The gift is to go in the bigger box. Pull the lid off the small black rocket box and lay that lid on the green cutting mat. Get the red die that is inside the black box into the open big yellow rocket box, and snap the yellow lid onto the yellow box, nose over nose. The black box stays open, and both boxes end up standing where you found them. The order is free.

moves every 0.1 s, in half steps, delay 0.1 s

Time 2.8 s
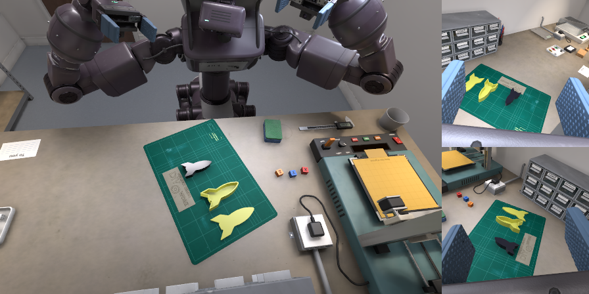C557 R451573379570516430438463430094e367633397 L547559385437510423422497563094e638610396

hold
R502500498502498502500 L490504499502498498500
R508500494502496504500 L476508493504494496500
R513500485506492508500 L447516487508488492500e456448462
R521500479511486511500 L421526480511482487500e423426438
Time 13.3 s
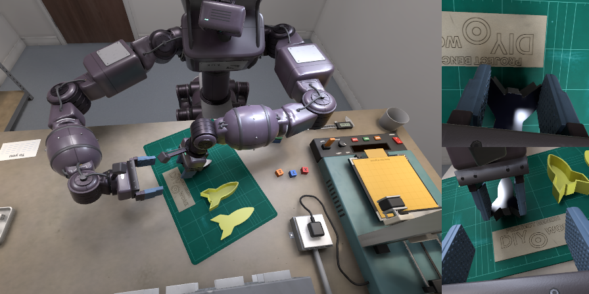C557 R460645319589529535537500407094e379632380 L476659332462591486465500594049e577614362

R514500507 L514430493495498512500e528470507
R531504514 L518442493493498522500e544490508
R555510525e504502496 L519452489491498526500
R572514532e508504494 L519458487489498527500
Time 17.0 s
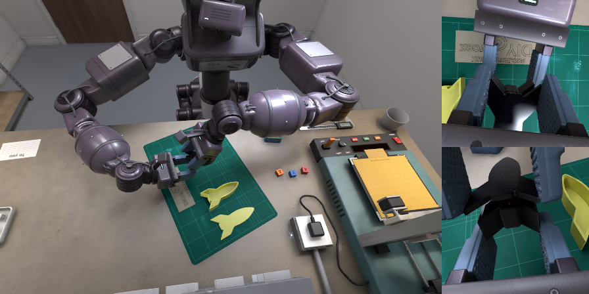C557 R484650330589529535537500407045e383636377 L482638329443579477463500593049e591609365

L504482502
hold
hold
hold
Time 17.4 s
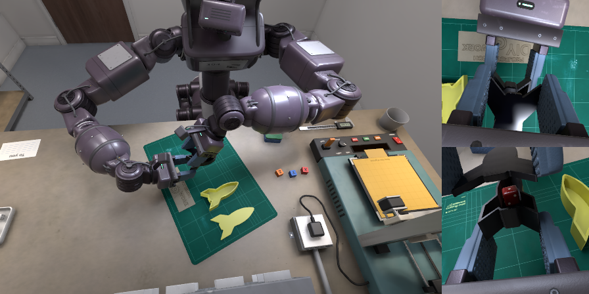C557 R484650330589529535537500407045e383636377 L482635329443579477463500593049e591608366

hold
L499502518502500498500
L496506538504500492500
L494512570505500486500
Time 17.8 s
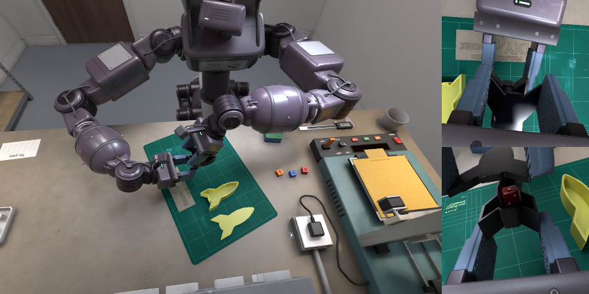C557 R484650330589529535537500407045e383636377 L482636331443579478463500593049e591608366

L489516597507500480500
L486528611509500476500
L483540603511500473500e458478492
L478562571509500482500e457502490
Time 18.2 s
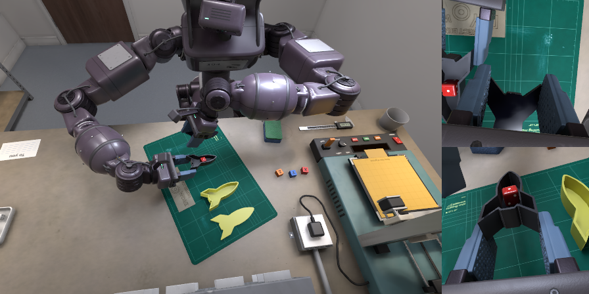C557 R484650330589529535537500407045e383636377 L479641353457589483463500593049e586603365

L474580535e463528488
L472592509e469548488
L474590497e473552489
L482574493e480544495
